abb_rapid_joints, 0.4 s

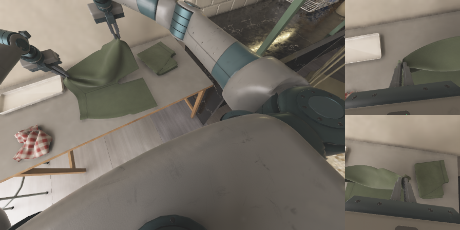R joints 83 10 -68 62 -124 89 -134, 846 -62 293, 39 0 -92, -1 -100 0, 9. L joints 75 34 -72 69 63 -76 33, 834 294 181, 36 -1 -93, -1 -100 0, 6. Torso joints 693. Base. Head -28 65. Camera 113 -27 686, 37 -20 -91, -46 -89 0
T_ROB_R: MoveAbsJ [82.9,10.3,-67.6,61.9,-123.6,88.9,-133.6], vmax, fine, tool0;
T_ROB_R: g_MoveTo 8.9;
T_ROB_L: MoveAbsJ [74.7,33.5,-71.7,68.9,63.0,-76.1,33.5], vmax, fine, tool0;
T_ROB_L: g_MoveTo 6.3;
Set_torso [693.4];
Set_base [0.0,0.0,0.0];
Set_head [-27.5,64.8];

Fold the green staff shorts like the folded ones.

T_ROB_R: MoveAbsJ [79.2,18.3,-69.3,86.7,-128.2,92.7,-119.2], vmax, fine, tool0;
T_ROB_R: g_MoveTo 5.0;
T_ROB_L: MoveAbsJ [70.4,41.5,-71.3,86.5,55.2,-72.4,44.2], vmax, fine, tool0;
T_ROB_L: g_MoveTo 6.7;
Set_base [-0.1,0.0,0.0];
